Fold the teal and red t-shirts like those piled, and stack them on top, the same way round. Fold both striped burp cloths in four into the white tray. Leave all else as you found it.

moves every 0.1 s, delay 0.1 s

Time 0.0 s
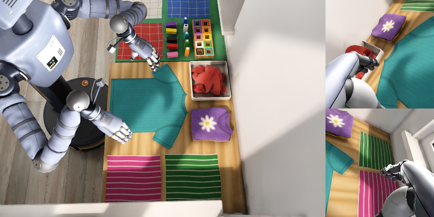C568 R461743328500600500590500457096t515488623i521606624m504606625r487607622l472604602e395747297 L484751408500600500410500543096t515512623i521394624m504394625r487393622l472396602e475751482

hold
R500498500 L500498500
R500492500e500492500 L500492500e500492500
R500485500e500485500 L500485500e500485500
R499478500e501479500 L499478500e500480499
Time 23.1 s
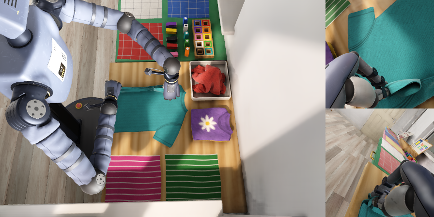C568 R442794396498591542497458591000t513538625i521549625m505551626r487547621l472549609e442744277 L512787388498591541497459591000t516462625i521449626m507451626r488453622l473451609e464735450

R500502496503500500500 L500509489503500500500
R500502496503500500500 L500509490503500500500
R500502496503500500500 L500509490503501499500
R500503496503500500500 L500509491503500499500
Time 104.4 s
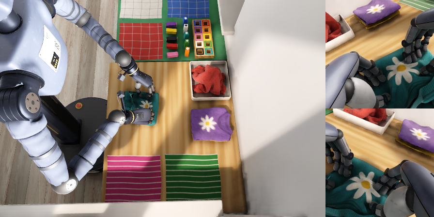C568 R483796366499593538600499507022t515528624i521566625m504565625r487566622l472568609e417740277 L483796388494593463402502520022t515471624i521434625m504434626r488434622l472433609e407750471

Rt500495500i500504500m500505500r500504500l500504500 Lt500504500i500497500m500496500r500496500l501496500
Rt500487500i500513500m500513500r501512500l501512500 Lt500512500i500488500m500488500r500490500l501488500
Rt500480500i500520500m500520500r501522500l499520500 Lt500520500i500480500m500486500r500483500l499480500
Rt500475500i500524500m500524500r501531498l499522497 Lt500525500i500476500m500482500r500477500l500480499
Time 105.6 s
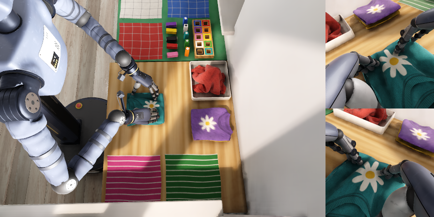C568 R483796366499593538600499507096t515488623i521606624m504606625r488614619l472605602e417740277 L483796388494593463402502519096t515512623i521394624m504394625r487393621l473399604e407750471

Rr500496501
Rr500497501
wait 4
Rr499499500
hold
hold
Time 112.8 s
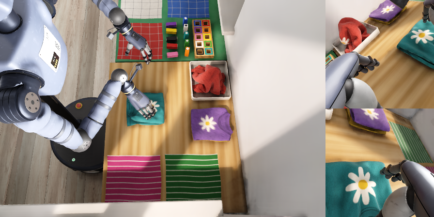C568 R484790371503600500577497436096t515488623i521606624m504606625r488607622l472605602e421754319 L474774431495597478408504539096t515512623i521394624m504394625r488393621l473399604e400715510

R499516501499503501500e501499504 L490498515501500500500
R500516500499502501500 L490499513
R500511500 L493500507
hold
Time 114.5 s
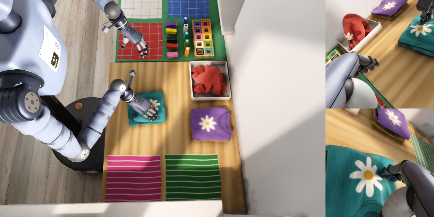C568 R485797370502600499594498465096t515488623i521606624m504606625r488607622l472605602e422752308 L469773438495598480408503539096t515512623i521394624m504394625r488393621l473399604e396705514

R501500497501485500500
R501500497500484500500
R500500497500483500500
R500500497500483500500
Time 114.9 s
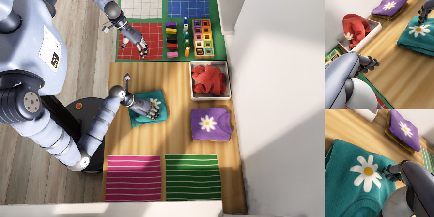C568 R485797368502600500599498488096t515488623i521606624m504607625r488607622l472605602e423749299 L469773438495598480408503539096t515512623i521394624m504394625r488393621l473399604e396705514

R501500497501483500500m501500500
R501500497501483500500
R500500497500483500500
R500500497500482500500e509486481
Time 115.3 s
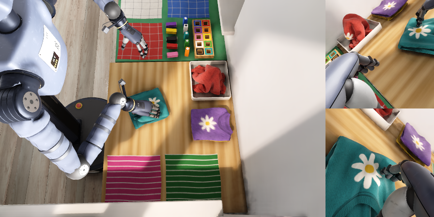C568 R485797367503600500599497514096t515488623i521606624m504607625r488607622l472605602e425745291 L469773438495598480408503539096t515512623i521394624m504394625r488393621l473399604e396705514

R501500497501482500500
R501500497501482500500
R500500497500482500500
R501500497500482500500
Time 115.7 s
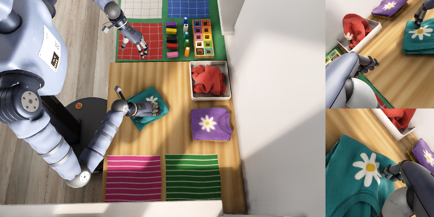C568 R485797366503600501592497540096t515488623i521606624m504607625r488607622l472605602e429739283 L469773438495598480408503539096t515512623i521394624m504394625r488393621l473399604e396705514

R501501497500481501500m500499499
R501500496500481501500
R500500496501482500500m499500500
R500500497501483500500
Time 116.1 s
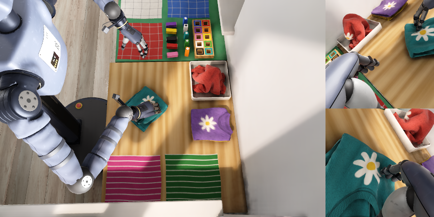C568 R486797365502600501577498564096t515488623i521606624m504606624r488607622l472605602e433733277 L469773438495598480408503539096t515512623i521394624m504394625r488393621l473399604e396705514

R500500498500489500500
hold
R500500500
Rm501500500
hold
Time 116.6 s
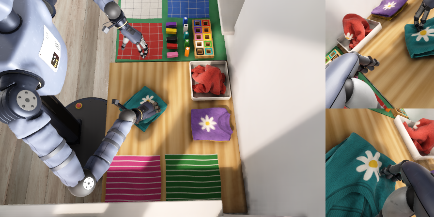C568 R486797364502600502568497573096t515488623i521606624m503606625r488607622l472605602e437728274 L469773438495598480408503539096t515512623i521394624m504394625r488393621l473399604e396705514

R500496501500501500500
R499487502500504500500
R499482503500507500500e501498499
R499484503500508500500
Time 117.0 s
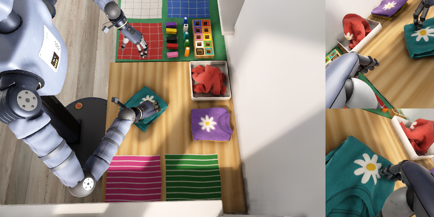C568 R486794365502600502571497570096t515488623i521606624m504606625r488607622l472605602e436728274 L469773438495598480408503539096t515512623i521394624m504394625r488393621l473399604e396705514

R499489503500509500500
R498495503500511500500
R500498503500513500500
R499499504500514500500
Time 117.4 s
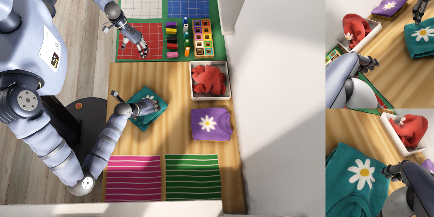C568 R485790366502600502581497558096t515488623i521606624m504606625r488607622l472605602e435730275 L469773438495598480408503539096t515512623i521394624m504394625r488393621l473399604e396705514

R499500504500516500500
R499500504500517500500
R499500503500518500500
R499500503499518500500
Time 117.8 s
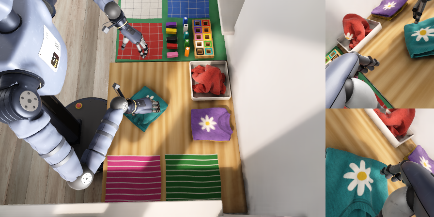C568 R485790367502600502593497537096t515488623i521606624m504606625r488607622l472605602e432736281 L469773438495598480408503539096t515512623i521394624m504394625r488393621l473399604e396705514

R499500503499518500500
R500500503500519500500
R499501504500519500500e497513520
R499500504499518500500
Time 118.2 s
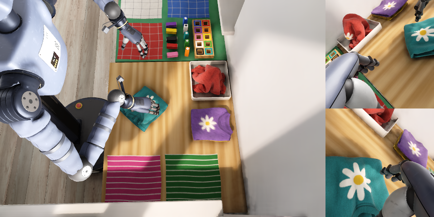C568 R485790369502600501599498510096t515488623i521606624m504606625r488607622l472605602e429743289 L469773438495598480408503539096t515512623i521394624m504394625r488393621l473399604e396705514

R499500503499518500500 L500499500
R500500503500518500500
R500500503500518500500
R499500503499518500500
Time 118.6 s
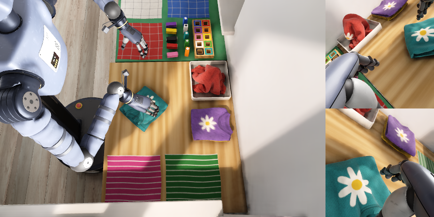C568 R485790370502600500598498483096t515488623i521606624m504606625r488607622l472605602e427748298 L469773438495598480408503539096t515512623i521394624m504394625r488393621l473399604e396705514

R499500504499518500500
R500500504500518500500
R500500503500516500500e501504520
R500500502500514500500
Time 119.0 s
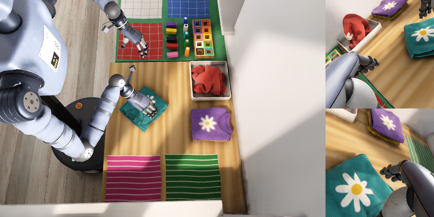C568 R484790371502600500590498457096t515488623i521606624m504606625r488607622l472605602e425751308 L469773438495598480408503539096t515512623i521394624m504394625r488393621l473399604e396705514

R500500502500512500500
R499500502500510500500
R499501503499508500500
R500504503500506500500
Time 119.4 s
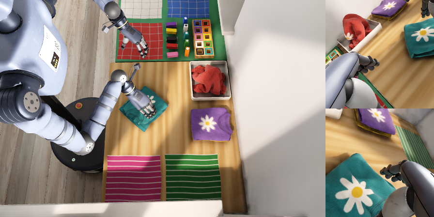C568 R484790372502600499582498442096t515488623i521606624m504606625r488607622l472605602e425753315 L469773438495598480408503539096t515512623i521394624m504394625r488393621l473399604e396705514

R501508501500505500500
R500511501500505501500
R500514501500504501500
R500516501500503500500
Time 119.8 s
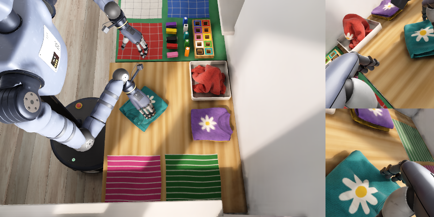C568 R484794373501600499577498436096t515488623i521606624m504606625r488607622l472605602e425753319 L469773438495598480408503539096t515512623i521394624m504394625r488393621l473399604e396705514

R500513501
R499506501
hold
Rt501500500
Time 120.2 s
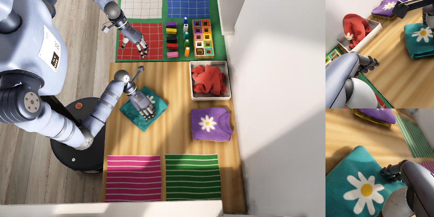C568 R484798373501600499575498434096t515488623i521606624m504606625r488607622l472605602e423754321 L469773438495598480408503539096t515512623i521394624m504394625r488393621l473399604e396705514

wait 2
R500501499500497500500
R501501498500493500500
R501500497500491500500
R501500497501490500500
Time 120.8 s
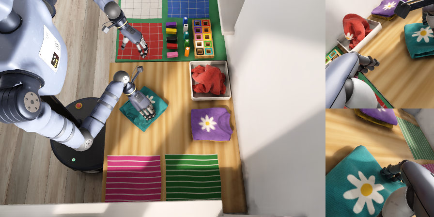C568 R484798373501600499579498438096t516487623i521606624m504606625r488607622l472605602e423754319 L469773438495598480408503539096t515512623i521394624m504394625r488393621l473399604e396705514

R500500497501489500500e503496483
R500500496500488500500
R501500496500488500500t499501500
R501501496500487500500
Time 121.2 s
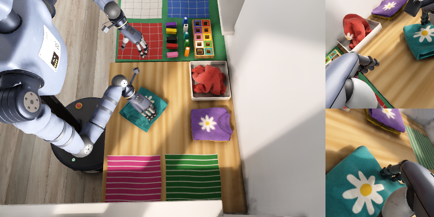C568 R484798372501600500588498452096t516487623i521606624m504606625r488607622l472605602e424752312 L469773438495598480408503539096t515512623i521394624m504394625r488393621l473399604e396705514

R501500496500486500500
R501500496500485500500
R501500496500485500500
R501500495500484500500
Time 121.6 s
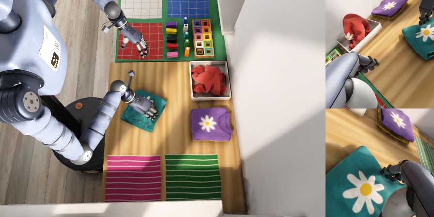C568 R485798370501600500596498471096t516488623i521606624m504606625r488607622l472605602e425750304 L469773438495598480408503539096t515512623i521394624m504394625r488393621l473399604e396705514

R501500495500484500500t499501500
R501501495501484500500e506489478
R501500496501483500500t499502500
R502500495500483500500
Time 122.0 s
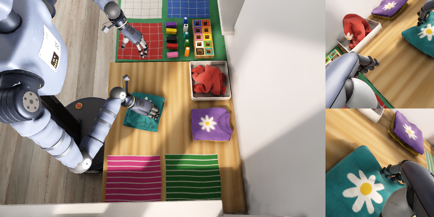C568 R485798368502600500600498494096t515488623i521606624m504606625r488607622l472605602e427747295 L469773438495598480408503539096t515512623i521394624m504394625r488393621l473399604e396705514

R501500495500483500500t499502500
R501500495501482500500t499502500
R501500495501482500500t499502500
R502500495500482500500
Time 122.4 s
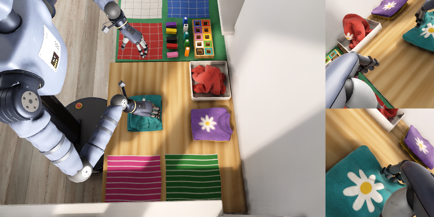C568 R486798366502600500598498520096t515491623i521606624m504606625r488607622l472605602e429742287 L469773438495598480408503539096t515512623i521394624m504394625r488393621l473399604e396705514

R502501496500482500500t500501500
R502500495500482500500
R501500495500482500500e512482484
R501500495501482500500
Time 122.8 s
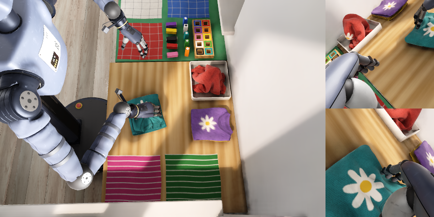C568 R486798365501600500589498546096t515492623i521606624m504606625r488607622l472605602e432735280 L469773438495598480408503539096t515512623i521394624m504394625r488393621l473399604e396705514

R501501495501482501500
R501501495500482501500
R501500495500482500500
R501500496501482500500
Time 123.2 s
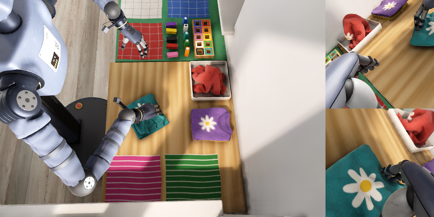C568 R487798363501600501573499568096t515492623i521606624m504606625r488607622l472605602e438727275 L469773438495598480408503539096t515512623i521394624m504394625r488393621l473399604e396705514

R501500496501483500500
R501500495500483500500
R501500495500484500500
R501500495500484500500
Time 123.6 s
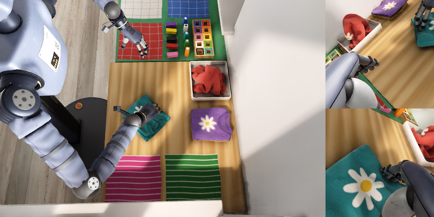C568 R487798361501600502553498585096t515492623i521606624m504606625r488607622l472605602e444719272 L469773438495598480408503539096t515512623i521394624m504394625r488393621l473399604e396705514

R500500496500484501500e521476503
R501500496500485501500e521476505
R501500497500486500500e518481506
R500501496500486500500
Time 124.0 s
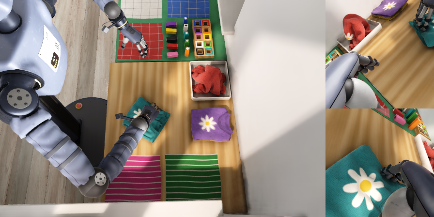C568 R488798359500600502533498595096t515492623i521606624m504606625r488607622l472605602e452710273 L469773438495598480408503539096t515512623i521394624m504394625r488393621l473399604e396705514

R500500496500486500500
R500500497500487500500
R500500498501488500500
R499500497501489500500
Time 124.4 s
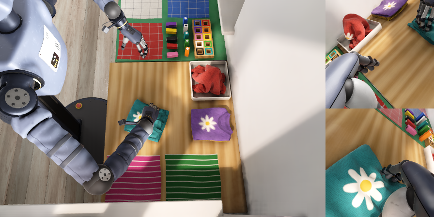C568 R488798357500600501513498599096t515492623i521606624m504606625r488607622l472605602e456706275 L469773438495598480408503539096t515512623i521394624m504394625r488393621l473399604e396705514

R500500497500489500500
R500500497500490500500
R500500499500493500500
hold
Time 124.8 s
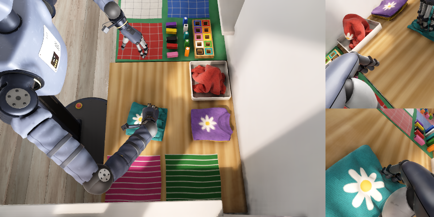C568 R488798356500600502497498600096t515492623i521606624m504606625r488607622l472605602e455709275 L469773438495598480408503539096t515512623i521394624m504394625r488393621l473399604e396705514

hold
Rt500500501
hold
hold
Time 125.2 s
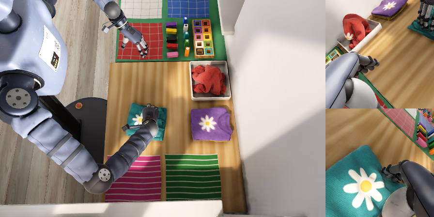C568 R488798356500600502495498600096t516492623i521606624m504606625r488607622l472605602e455709275 L469773438495598480408503539096t515512623i521394624m504394625r488393621l473399604e396705514

hold
Rt500500499
hold
hold
Rt500501500
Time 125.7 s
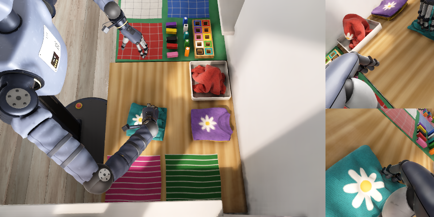C568 R488798356500600502495498600096t516492623i521606624m504606625r488607622l472605602e455709275 L469773438495598480408503539096t515512623i521394624m504394625r488393621l473399604e396705514

Rt500501501
hold
hold
hold
Rt500499499
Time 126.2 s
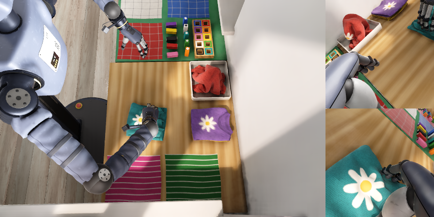C568 R488798356500600502495498600096t516493624i521606624m504606625r488607622l472605602e455709275 L469773438495598480408503539096t515512623i521394624m504394625r488393621l473399604e396705514

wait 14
Rt499500500
Lt500497501i500501500m500501500r500501500l499499500
R499492499500503501500 L499500494t500486501i500509501m500509500r500510500l499509504
R499478497501507502500 L499501485500500499500t500484501i500514501m500512500r500513500l500510505
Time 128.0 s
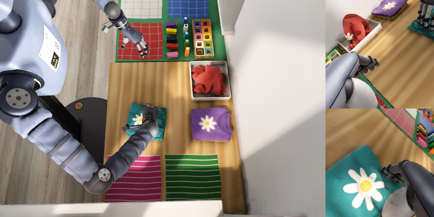C568 R488798356500600502495498600096t515492623i521606624m504606625r488607622l472605602e455709275 L469773438495598480408503539096t515512623i521394624m504394625r488393621l473399604e396705514

R499472496501509502500t500498501e498479486 L498502479500500498500t500488500i500514501m500512500r500512500
R497475497501510502500t500497500 L497502477499501498500t500489500i500512500m500512500r500512500l500509502
R496484497502511502500t500497500 L497502477t500487500i500512500m500512500r500512500l500515501
R496493496502512503500 L498503477499500498500t500487500i500511500m500512500r500512500l500513500
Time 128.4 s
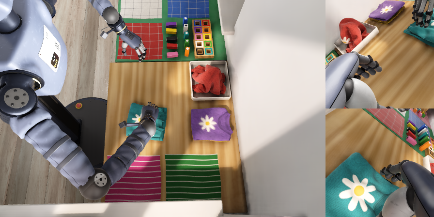C568 R487788355498600503507497600096t515489623i521606624m504606625r488607622l472605602e454702270 L468773430497598479408505540069t515494624i521412626m504409625r488409621l473411609e397713511

R497498496502509502500 L499502483t500490500i500512500m500512500r500512500l500510500
L499501492t500492500i500510500m500512500r500511500
R500500500500501500500 Lt500498500i500505500m500505500r500505500l500503500
Lt500497500i500503500m500505500r500504500
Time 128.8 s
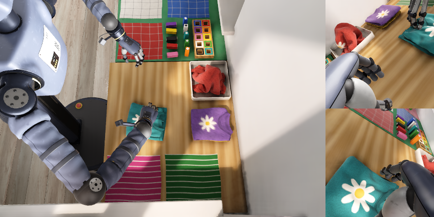C568 R486786354496600506520495598096t515488623i521606624m504606625r488607622l472605602e451700267 L468774423498598478408507540039t515480625i521427626m504425625r488425622l472426609e397720507

Li500502500m500501500
Rt500501500i500499500m500498500r500499500l500499500 Lt500499500i500501500m500501500r500501500
R498499498501504500500t500509501i500491501m500490500r500491500l500493504 L500500494t500497500i500502500m500501500r500501500
R496499495502509501500t500512501i500486501m500487500r500489500l500492504 L499502484500501499500t500499500i500500499
